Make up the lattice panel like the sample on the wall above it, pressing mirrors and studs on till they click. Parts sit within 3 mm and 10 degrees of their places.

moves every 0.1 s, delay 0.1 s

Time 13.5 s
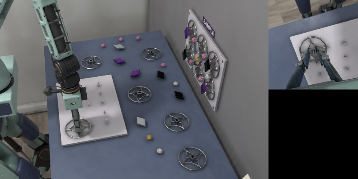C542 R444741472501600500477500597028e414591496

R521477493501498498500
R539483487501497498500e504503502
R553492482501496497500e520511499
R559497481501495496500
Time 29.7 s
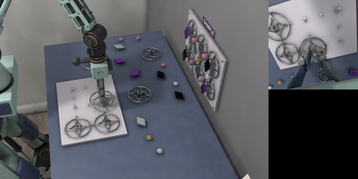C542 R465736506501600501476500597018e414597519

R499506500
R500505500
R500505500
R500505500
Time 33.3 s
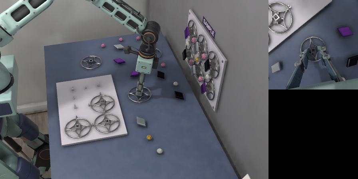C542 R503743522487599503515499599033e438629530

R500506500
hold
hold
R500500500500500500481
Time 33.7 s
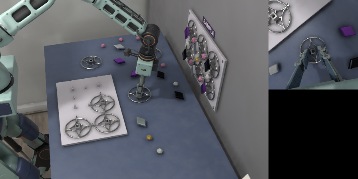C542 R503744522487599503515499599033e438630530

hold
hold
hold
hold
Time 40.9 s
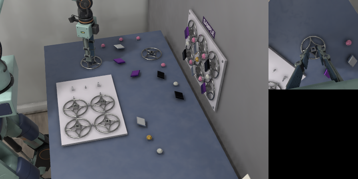C542 R445740579501600501527499596033e386610555

R500510500
R501512500
R500510500
R500505500
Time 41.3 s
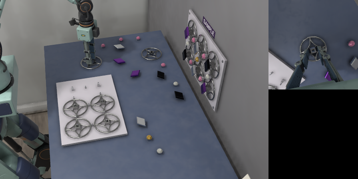C542 R446744579500600501527499596033e387612556

R500502500
R500501500
hold
R500500500500500500482
hold
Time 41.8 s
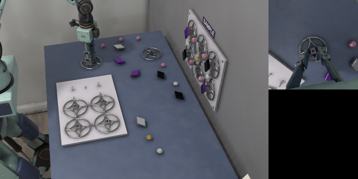C542 R445745579501600501527499596032e388613557

hold
hold
hold
hold
R500491500500500500495
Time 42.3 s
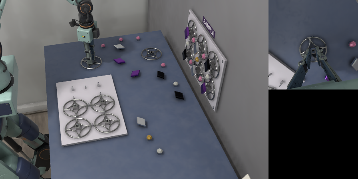C542 R446745579501600501527499596018e388613557

R500481499
R498470494500496500500e489483487
R495465485500491500500e488476480
R492470471500489500500e491472474
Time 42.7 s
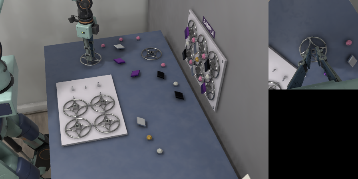C542 R445735578501600501523499597018e384605551

R488481458499488501500
R487492452499488501500
R486497449499488500500
R485500448499487500500
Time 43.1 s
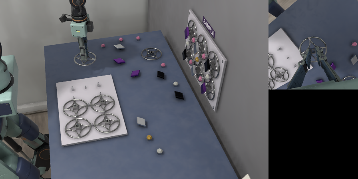C542 R440728560501600501505499600018e383593537

R485500449499488500500
R486502450499488500500
R487504451499488500500
R489510460499489500500
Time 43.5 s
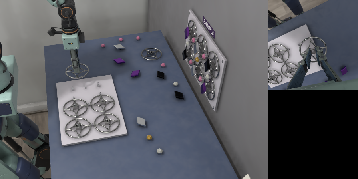C542 R434729537501600501487499599018e385587523

R492516472499492501500
R496516485499495501500
R499511495
Re502504506
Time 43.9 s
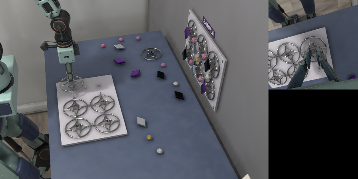C542 R431735527500600501476499597018e390588522

R500501501
hold
hold
R500500500
R500502500
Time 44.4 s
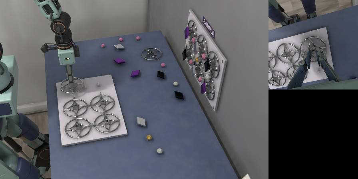C542 R431735527500600501476500597018e390588523

R500505500
R501506500
R501506500
R500505500
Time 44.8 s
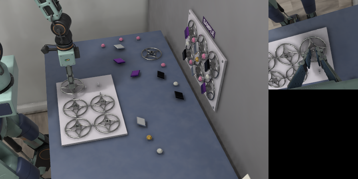C542 R431738527500600500476500597018e392589525

R499505500
R499505500
R500506500
R500506500
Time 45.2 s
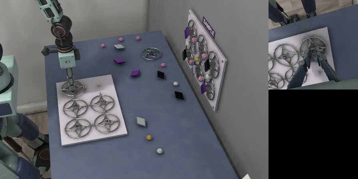C542 R431740527500600500477500597018e395590526

R500505500
R500504500
hold
R500501500
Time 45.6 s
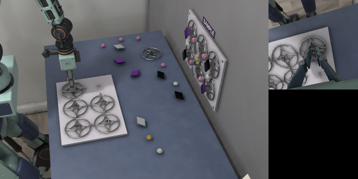C542 R431742527500600500477500597018e397591526

hold
hold
R500500500
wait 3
R500500500500500500510
hold
hold
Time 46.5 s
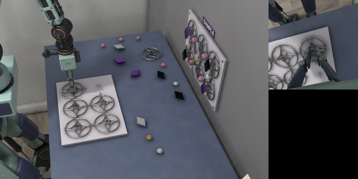C542 R431742527500600501477500597024e397591526

hold
R500496500
R500485500
R506478505500499499505
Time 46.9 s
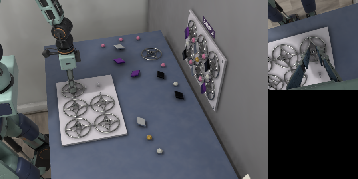C542 R431739527501600501476500597028e394590525

R520479516500497499500
R535485528501495499500
R545493535501494498500
R549498538501493498500
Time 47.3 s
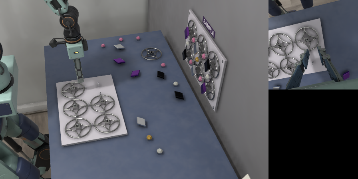C542 R444732538503600502470499595033e392591528

R550500539501493498500e519521526
R551500540501493497500
R551500540501493497500
R551500541502493497500
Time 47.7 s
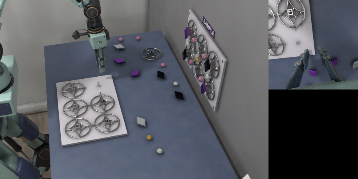C542 R466732554505600502460500592033e401601539

R551500541502493498500
R550500539502493498500
R551500540502493497500e526534515
R550500539502494497500e525536513
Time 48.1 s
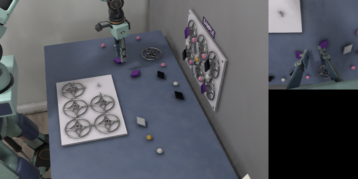C542 R488732572507600504451500587033e413615546

R551500540502493497500e529540509
R550501539502493497500e532544505
R545505535502494497500e530547502
R540508531503495497500e530550498
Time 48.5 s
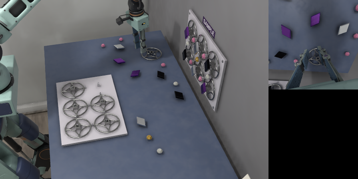C542 R508732588509599506442501582033e426635549

R530512523503496498500
R519517514502497498500
R509514507
R503506503501499499500
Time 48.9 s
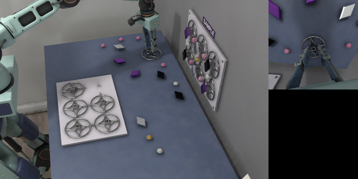C542 R517738595511599508439500579033e434651547

R501500501
hold
hold
R500502500
R500505500
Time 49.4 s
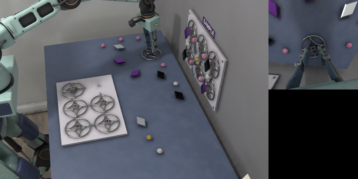C542 R517738595511599509438500579033e435651547

R500510500
R501513500
R500511500
R500507500
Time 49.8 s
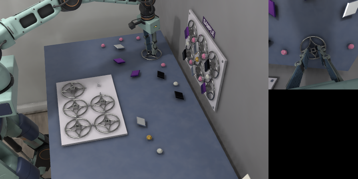C542 R518743595511599509438500579033e435654547

hold
R500501500
R500500500500500500481
R500500500
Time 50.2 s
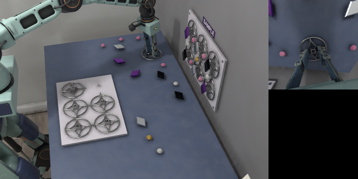C542 R517744595511599509438500579033e435654547

hold
hold
hold
hold
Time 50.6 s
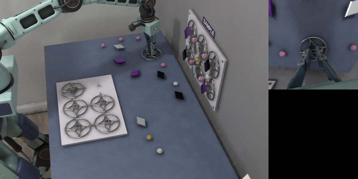C542 R517744595511599509438500579018e435654547

R500500500500500500495
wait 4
R500492500
R499481499500501500500
R494468495500503500500
R488462488500505500500
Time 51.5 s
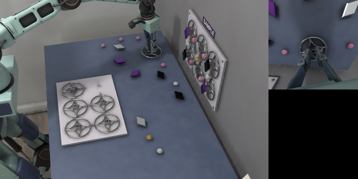C542 R517737594512599509440500580018e433647547

R478469477500506500500
R468481467499507500500
R462492461499507500500e466449498
R459498458499508501500e468456495
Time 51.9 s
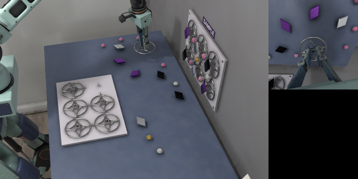C542 R505727581513599508448500585018e420623547

R458501457499508501500e471461490
R458500456499508501500e474465487
R458500457499507501500e476469485
R459500457499507501500e477472484
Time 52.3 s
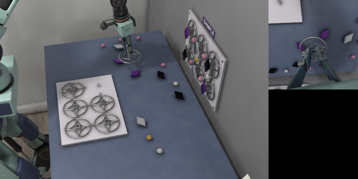C542 R487727563514599507458499591018e408607541

R460501457499508502500
R458501457499508502500
R459501457499508501500
R459503458499508501500
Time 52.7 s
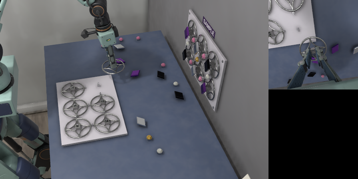C542 R469728545514599505469499595018e399596532

R466509465499507501500
R475516474499505501500
R486516485499503501500
R495512495
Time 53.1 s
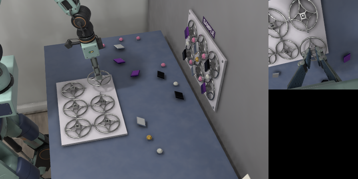C542 R458733533514599504476500597018e398592526

R499507500
hold
hold
hold
R501502500
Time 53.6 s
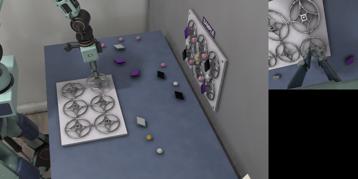C542 R457735533513599503477500597018e399593527

R501504500
R500505500
R499506500
R500506500
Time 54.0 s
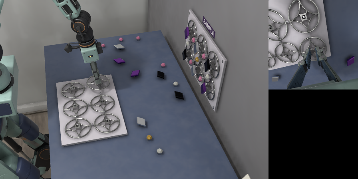C542 R458737533513599503477500597018e401594528

R500505500
R500505500
R500506499
R500506500
